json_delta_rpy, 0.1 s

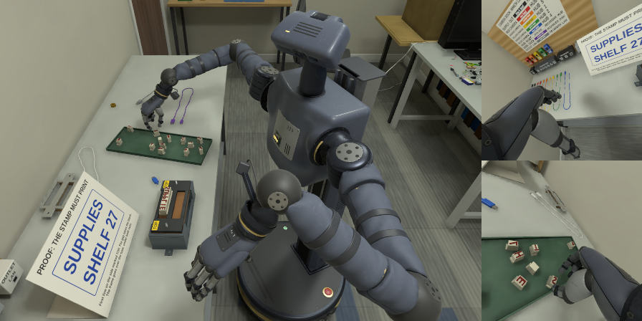R 440 -528 878, 1 0 -100, 100 9 1, 13, tips 15 27 124, 15 67 126, 7 43 74, -10 40 66, -21 39 59. L 460 339 1114, 0 0 -100, -100 0 0, 96, tips 15 12 123, 21 -106 124, 4 -106 125, -12 -107 122, -28 -104 102. Base. Camera 550 642 1690, -30 -68 -67, -91 41 0

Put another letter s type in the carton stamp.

{"right": {"position": {"x": -0.4, "y": 0.1, "z": -7.1}}}
